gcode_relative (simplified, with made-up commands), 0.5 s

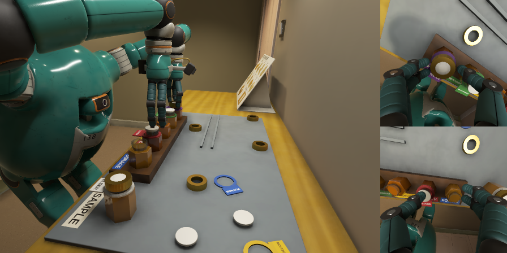R 441 -132 152, -1 0 -100, 29 -96 0, 68, tips 0 -43 146, 12 42 147, -12 42 147. L 367 180 103, 0 0 -100, 60 -80 0, 51, tips 0 34 145, 12 -34 146, -12 -34 147. Base. Camera 664 -628 330, -26 90 -36, 96 29 2

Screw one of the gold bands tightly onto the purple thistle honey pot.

T1 G91 G1 X0.0 Y0.0 Z0.0 A0.0 B0.0 C0.0 S68.5
T2 G91 G1 X1.1 Y0.9 Z-0.2 A0.0 B0.0 C51.1 S51.8
